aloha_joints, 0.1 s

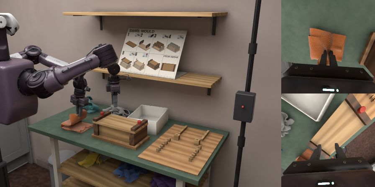R joints 128 50 -129 97 -78 22 -4, 500 -310 1068, 0 1 -100, -70 -72 0, 45. L joints 103 -8 -118 72 -73 20 -13, 492 -42 953, 0 13 -99, -2 -99 -13, 8. Torso joints 777. Base. Camera -702 -1145 1588, 84 46 -30, 48 -88 0
[1.801, -0.139, -2.060, 1.251, -1.270, 0.344, -0.224, 0.07, 2.230, 0.866, -2.252, 1.696, -1.367, 0.388, -0.069, 0.41, 0.777, 0.000, 0.000, 0.000]

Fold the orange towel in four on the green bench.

[1.762, -0.214, -2.091, 1.167, -1.267, 0.347, -0.236, 0.05, 2.230, 0.865, -2.251, 1.696, -1.367, 0.388, -0.069, 0.41, 0.777, 0.000, 0.000, 0.000]
